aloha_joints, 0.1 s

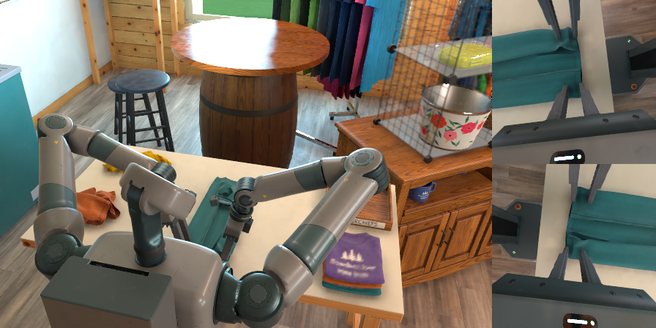R joints 116 32 -116 135 -84 53 8, 422 -67 18, 1 24 -97, 100 -2 0, 28. L joints 112 35 -110 134 -84 59 6, 424 72 19, 0 -24 -97, -100 0 0, 28. Torso joints 528. Base. Camera -588 -347 1045, 82 18 -55, 23 -97 2
[1.948, 0.603, -1.925, 2.343, -1.462, 1.024, 0.101, 0.22, 2.029, 0.561, -2.025, 2.350, -1.460, 0.925, 0.135, 0.21, 0.528, 0.000, 0.000, 0.000]

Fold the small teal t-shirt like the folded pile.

[1.942, 0.602, -1.928, 2.332, -1.464, 1.023, 0.091, 0.18, 2.023, 0.558, -2.027, 2.339, -1.457, 0.927, 0.125, 0.17, 0.527, 0.000, 0.000, 0.000]
